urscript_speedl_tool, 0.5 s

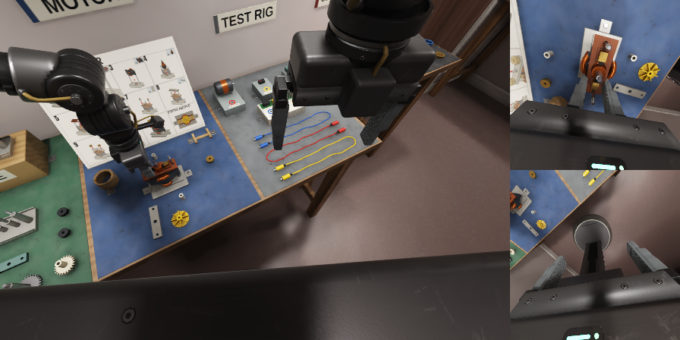R 90 218 186, 0 100 0, 100 0 7, 110. L -304 523 327, 0 100 0, 46 1 -89, 28. Base. Camera 622, 0 85 53, 100 0 0

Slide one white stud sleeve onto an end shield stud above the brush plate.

speedl(in_tool([0.000, 0.000, 0.000, 0.00, 0.00, 0.00]), a=5) # right
rq_move(0) # right
speedl(in_tool([0.003, -0.036, -0.103, 0.00, 0.00, 0.00]), a=5) # left
rq_move(190) # left
set_base([0.000, 0.000, 0.000])
